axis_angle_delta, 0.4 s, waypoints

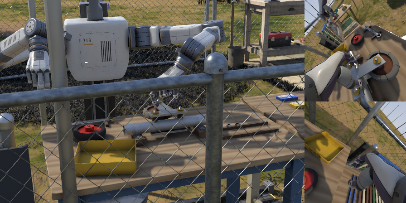R 604 -209 221, 0 0 -100, 100 -1 0, 48, tips 15 15 124, 24 78 125, 6 79 125, -10 40 66, -21 39 60. L 545 225 130, 0 0 -100, -12 99 0, 56, tips 15 -12 125, 24 -83 125, 7 -83 125, -10 -40 66, -22 -39 60. Base. Camera 2090 -86 651, -94 16 -31, 17 98 -2

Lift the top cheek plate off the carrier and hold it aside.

right position: 0.0 0.0 0.0; rotation: 0.12 -0.05 0.99 0.5; gripper: 4.9; thumb: 0.0 0.0 0.0; index: 0.0 0.0 0.0; middle: 0.0 0.0 0.0; ring: 0.0 0.0 0.0; little: 0.1 0.0 0.0
left position: -0.1 -0.5 -2.8; rotation: -0.39 -0.33 0.86 0.3; gripper: 5.6; thumb: 0.0 0.0 0.0; index: 0.0 0.0 0.0; middle: 0.0 0.0 0.0; ring: -0.1 0.0 -0.1; little: 0.0 0.0 0.0
base: 0.0 0.0 0.0
